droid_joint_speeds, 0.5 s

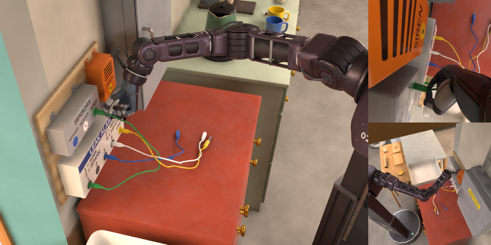R joints -20 73 28 78 88 -61 153, 440 -574 265, 95 6 -30, -30 -3 -95, 0, tips 12 31 90, 16 46 92, 6 38 53, -8 35 48, -18 34 43. Torso joints 889. Base. Camera 840 211 991, -49 -57 -66, -76 65 0

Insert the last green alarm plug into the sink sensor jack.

[-0.75, -0.31, 1.10, 0.68, -0.18, -0.42, 0.28, 0.77, -0.005, -0.054, 0.018, -0.010, 0.065, 0.023, -0.001, -0.002, 0.018, 0.000, -0.002, 0.013, 0.001, -0.002, 0.012, -0.002, 0.001, -0.002, 0.000]
